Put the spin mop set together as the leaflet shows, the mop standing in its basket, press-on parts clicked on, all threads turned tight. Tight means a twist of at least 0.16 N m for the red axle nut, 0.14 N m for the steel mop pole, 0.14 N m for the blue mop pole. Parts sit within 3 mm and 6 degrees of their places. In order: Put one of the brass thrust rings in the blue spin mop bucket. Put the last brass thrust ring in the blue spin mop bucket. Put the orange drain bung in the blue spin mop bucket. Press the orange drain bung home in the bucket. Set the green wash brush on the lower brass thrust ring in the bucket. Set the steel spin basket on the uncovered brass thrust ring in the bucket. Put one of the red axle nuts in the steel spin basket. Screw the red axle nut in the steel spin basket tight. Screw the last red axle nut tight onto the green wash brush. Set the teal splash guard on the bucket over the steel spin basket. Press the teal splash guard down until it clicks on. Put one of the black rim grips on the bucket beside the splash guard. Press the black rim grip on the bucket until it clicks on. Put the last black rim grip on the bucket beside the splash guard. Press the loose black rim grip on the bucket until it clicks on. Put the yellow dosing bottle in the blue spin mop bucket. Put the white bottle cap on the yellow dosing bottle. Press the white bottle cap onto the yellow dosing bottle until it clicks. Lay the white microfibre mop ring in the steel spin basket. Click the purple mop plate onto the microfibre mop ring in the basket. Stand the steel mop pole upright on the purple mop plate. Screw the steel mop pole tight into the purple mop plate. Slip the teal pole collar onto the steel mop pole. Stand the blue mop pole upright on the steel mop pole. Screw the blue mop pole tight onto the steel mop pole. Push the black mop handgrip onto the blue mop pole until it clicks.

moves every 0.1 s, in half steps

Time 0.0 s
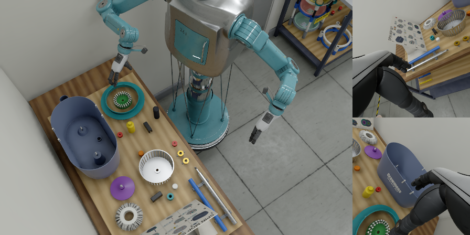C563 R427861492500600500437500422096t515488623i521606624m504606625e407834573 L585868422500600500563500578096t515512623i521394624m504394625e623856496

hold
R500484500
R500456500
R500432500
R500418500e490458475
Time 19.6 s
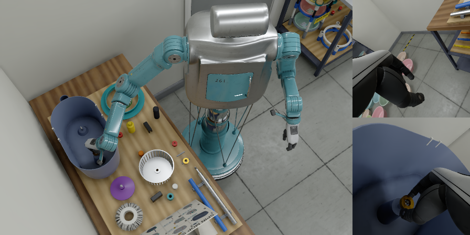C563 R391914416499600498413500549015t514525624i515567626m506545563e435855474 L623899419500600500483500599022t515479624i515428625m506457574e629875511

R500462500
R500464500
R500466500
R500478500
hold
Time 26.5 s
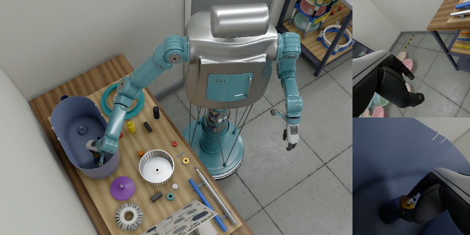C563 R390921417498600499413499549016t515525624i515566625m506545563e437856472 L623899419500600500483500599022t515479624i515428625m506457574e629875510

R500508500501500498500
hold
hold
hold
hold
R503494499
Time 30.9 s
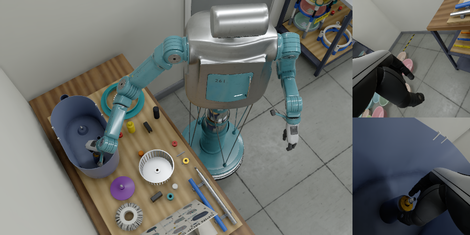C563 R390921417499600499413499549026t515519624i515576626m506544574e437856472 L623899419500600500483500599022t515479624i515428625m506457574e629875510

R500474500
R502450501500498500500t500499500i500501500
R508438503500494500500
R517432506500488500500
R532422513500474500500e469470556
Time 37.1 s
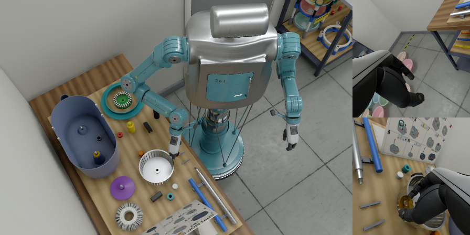C563 R488915415501600500466500406016t515525624i515567625m507544563e438859485 L623899419500600500483500599022t515479624i515428625m506457574e629875510

R415420510502532501500
R410424511500536500500e448438507
R405430515499542502500e450430508
R401438518501546503500
R397446520502548501500
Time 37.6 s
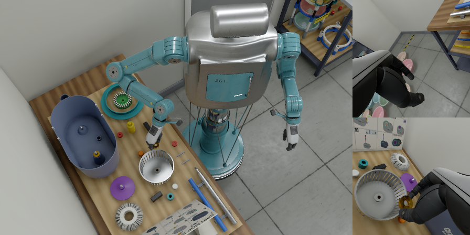C563 R463895419500600500435500424016t515525624i515567625m507545562e425842488 L623899419500600500483500599022t515479624i515428625m506457574e629875511

R392454524502552501500
R391462526500554500500
R389470526500556500500e493470545
R387476528502558501500
R384482533502560501500
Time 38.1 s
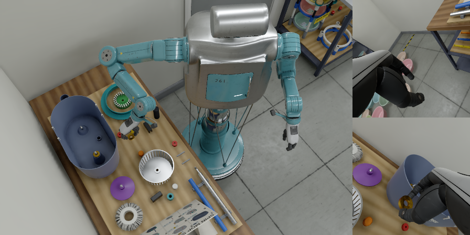C563 R435885425501600500407501464016t515525624i515567625m507545562e420830497 L623899419500600500483500599022t515479624i515428625m506457574e629875511

R385490536501558503500
R385500539501556503500e514518530
R386512541502554501500t499510498e511512524
R388524545502550501500e512514519
R393534548502546501500e510514514
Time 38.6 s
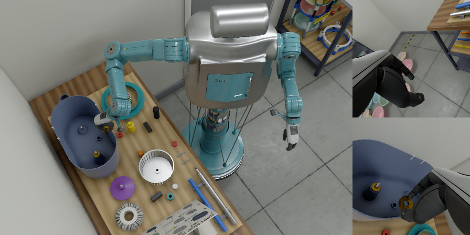C563 R405886436501600500401501513016t514525624i515567625m507545562e424835505 L623899419500600500483500599022t515479624i515428625m506457574e629875511

R398544549501542503500e509514508
R404554550499538502500e508514505
R409564554500534500500
R411568555502532501500
R412570553501530503500
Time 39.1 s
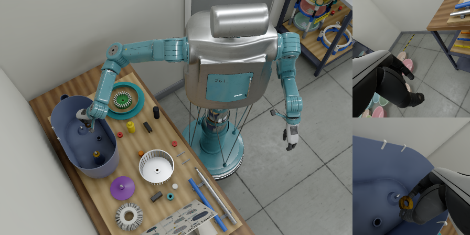C563 R379899449501600500411501546016t514525624i515567625m507545562e425838505 L623899419500600500483500599022t515479624i515428625m506457574e629875511

R420570551501528503500
R431570546502524501500
R448568533502518501500
R469566518499510502500
R488554511t502510498
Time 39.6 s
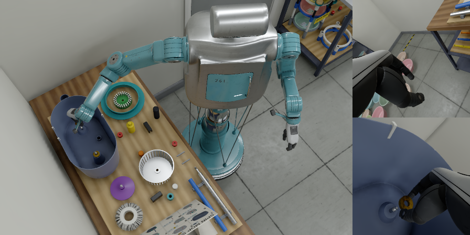C563 R363917458501600499422501562016t514525624i515567625m507545562e427844496 L623899419500600500483500599022t515479624i515428625m506457574e629875511

R497528505502500501500
hold
Rt501507498i502493498
Rt500504499i501496499m500500501
Rm500500503
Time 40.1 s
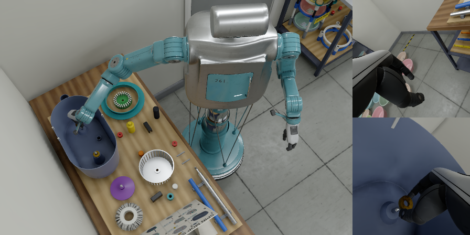C563 R363920459501600500422500562017t515524624i515567625m507545562e427845495 L623899419500600500483500599022t515479624i515428625m506457574e629875511

Rm500499503
R501502503m500499503
hold
hold
Ri501495499
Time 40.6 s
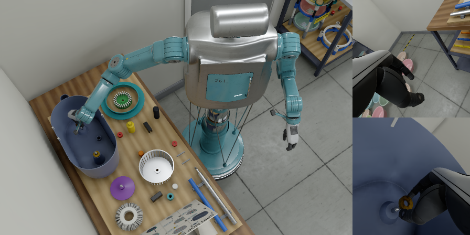C563 R363921459500600500422500562017t515524624i515568625m507544566e428846495 L623899419500600500483500599022t515479624i515428625m506457574e629875511

Rt501505499i501494499
R500502500t501506499
R502516501498500499500
R504532505t500506499m500501499e504508493
R503536502497500501500
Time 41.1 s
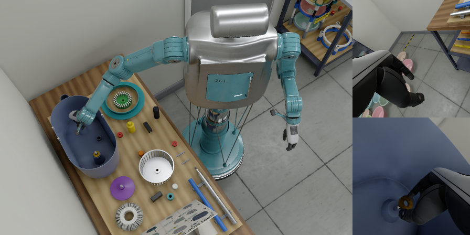C563 R363925460501600499422501562017t515524624i515568625m507544566e428847494 L623899419500600500483500599022t515479624i515428625m506457574e629875511

R502532501i500493499
R500530500t500507499m500500499
R500530500
R500532500m500500499
R500530500i502492498
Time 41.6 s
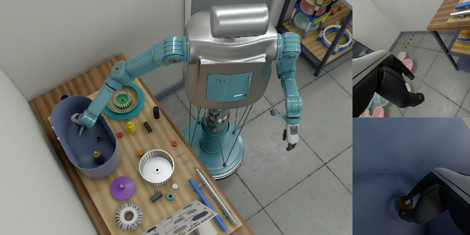C563 R363934460501600499422501562017t515524624i515567626m507545564e430851489 L623899419500600500483500599022t515479624i515428625m506457574e629875510

R500518500m500500499
Ri501492498
hold
Rt501508498
Rt501506499i501495499
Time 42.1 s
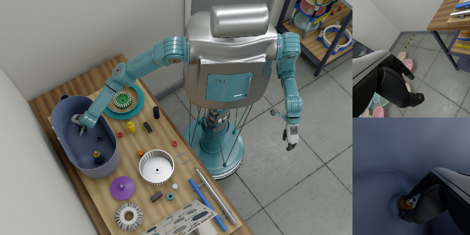C563 R363935460500600499422501562017t515524624i515567625m507545564e431852488 L623899419500600500483500599022t515479624i515428625m506457574e629875510

Rt500502500i500498500
Rt500499500i500501500
Rt500499500i500501500
Rt500498500i500502500
Rt500498500i500502500
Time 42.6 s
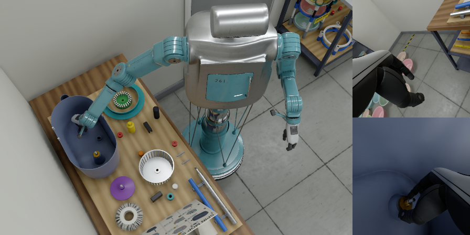C563 R363935460501600499422501562020t515522624i515569626m507545564e431852488 L623899419500600500483500599022t515479624i515428625m506457574e629875510

Rt500494500i500507500m500500502
Rt500493500i500507500m500499505
Rt500496500m500500506
Rt500499500m500500506
Rm500500506
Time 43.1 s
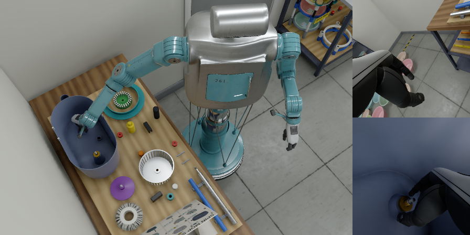C563 R363935460501600499422501562029t515516624i515576626m507544570e431852488 L623899419500600500483500599022t515479624i515428625m506457574e629875510

hold
hold
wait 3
R500496500
R500474500
R501450498t500502500i500499500
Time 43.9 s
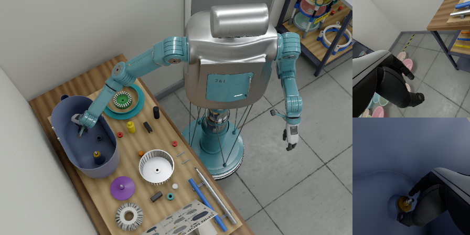C563 R363933460500600499422501562028t515517624i515576626m507544574e431851490 L623899419500600500483500599022t515479624i515428625m506457574e629875510

R508436495501498498500
R517432492501494498500
R535424482502486497500
R553414472504480498500e483458549
R566410466505478496500
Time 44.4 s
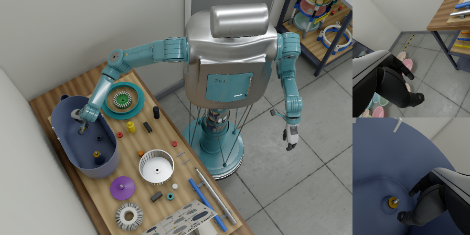C563 R370913456501600500416501555026t515518625i515575626m507544574e426842502 L623899419500600500483500599022t515479624i515428625m506457574e629875510

R573408463506476494500
R574406462506474494500
R577410464506472494500
R586420469508466495500e493476512
R599436475508460495500e494478513
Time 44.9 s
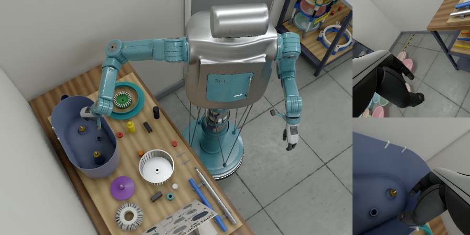C563 R391889447504600506405501532026t515518625i515575626m507544574e424834508 L623899419500600500483500599022t515479624i515428625m506457574e629875510

R612464488509452496500e500486519
R620492498510446495500e503490521
R620522498512442496500e499490509
R613544489511442498500e491488485
R594562472508450498500e479488451
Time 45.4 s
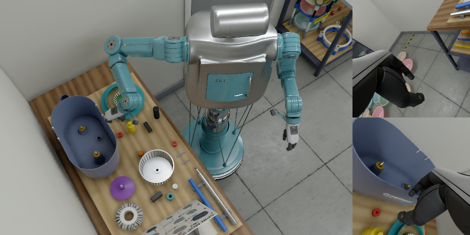C563 R422889445499599517401502483026t515518625i515575626m507544574e424831510 L623899419500600500483500599022t515479624i515428625m506457574e629875511

R574574457507456497500e477492421
R555578450506462499500e484506417
R542576449504468500500e506538435
R539578446504470500500
R541584443506468499500
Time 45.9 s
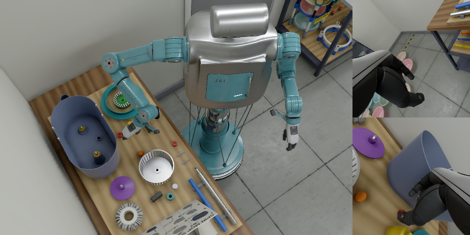C563 R436909433492597522413504451026t515518625i515575626m507544574e423838493 L623899419500600500483500599022t515479624i515428625m506457574e629875511

R541582443504468500500
R537568450502472501500
R527548465502480501500
R513526482
R503508495500496500500
